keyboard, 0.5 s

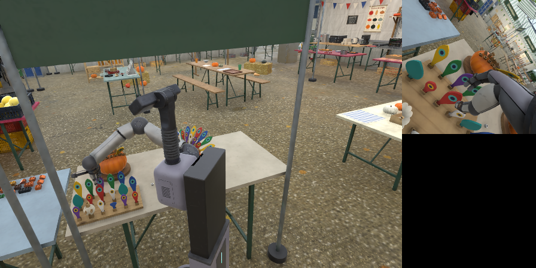R -607 758 1034, -1 100 0, -35 0 94, 35, tips 12 16 105, 20 63 106, 5 63 105, -8 34 55. Base. Camera 936, -2 43 90, 100 5 0

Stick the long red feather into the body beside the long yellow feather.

> d2 f31 w1 x15 thumb 0 8 0 index 0 -10 0 middle 0 -7 -1
